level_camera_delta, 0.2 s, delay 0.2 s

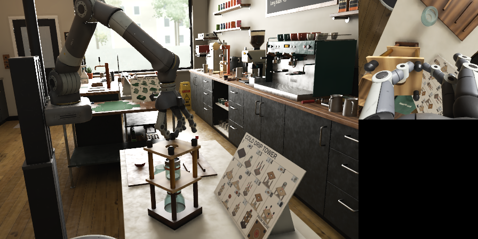R -42 344 1134, 4 100 4, 71 -5 70, 19, tips 0 -22 174, 30 95 177, 0 20 177, -30 94 176. Base. Camera 1427, -1 25 97, 100 4 0

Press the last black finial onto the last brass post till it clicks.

R500501500500500500523t500486501i500520489m500510500r500521489 B500500500
